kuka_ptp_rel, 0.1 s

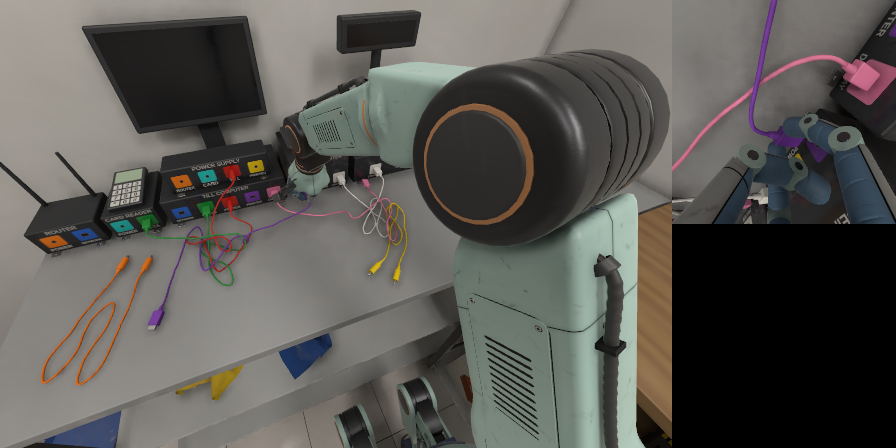R joints -9 14 91 -11 39 17, 605 67 39, 40 -2 -92, 92 -4 40, 21, tips 0 28 102, 14 0 145, -14 0 145. Torso joints 48. Base. Head -21 47. Camera 90 182 490, 64 -24 -73, -35 -94 0

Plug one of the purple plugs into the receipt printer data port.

PTP_REL {A1 0.01, A2 0.41, A3 -0.72, A4 -0.08, A5 0.13, A6 0.00}
GRIP(6.4)
